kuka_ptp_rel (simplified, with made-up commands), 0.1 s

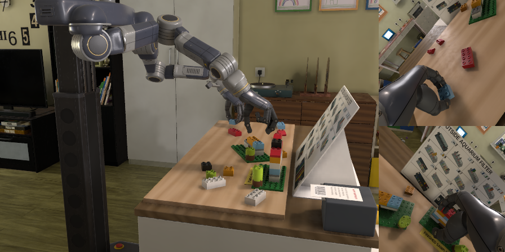R joints -50 97 113 84 -64 -44 -62, 599 -82 148, 1 2 -100, 98 19 2, 43, tips 15 18 124, 24 75 126, 6 76 126, -10 40 65, -22 39 58. L joints 97 60 -93 87 80 -55 -36, 431 439 52, 0 1 -100, -93 36 1, 27, tips 15 -25 124, 23 -67 125, 7 -67 125, -10 -40 63, -21 -39 57. Torso joints 602. Base. Camera 716 -1287 456, -27 93 -24, 96 28 -1

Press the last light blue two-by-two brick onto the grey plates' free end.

R: PTP_REL {A1 1.77, A2 0.66, A3 -1.03, A4 0.46, A5 -1.60, A6 -0.53, A7 1.49}
R: GRIP(42.7)
R: SET_little({little_x -0.3, little_y -0.1, little_z 1.1})
L: PTP_REL {A1 -1.62, A2 -0.38, A3 -0.86, A4 3.67, A5 -6.89, A6 0.42, A7 11.01}
L: GRIP(11.9)
L: SET_ring({ring_x 0.1, ring_y 0.3, ring_z -1.0})
